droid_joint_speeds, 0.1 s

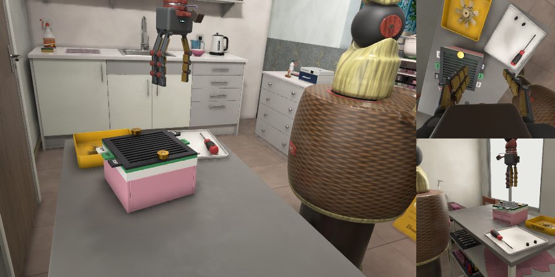R joints -1 10 32 92 1 45 41, 583 17 276, 1 1 -100, -64 -77 -1, 89. Torso joints 370. Camera 510 848 434, -4 -93 -37, -100 2 7

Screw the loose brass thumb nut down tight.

[0.03, -0.04, 0.01, 0.04, 0.01, -0.01, -0.21, 0.02, 0.000]
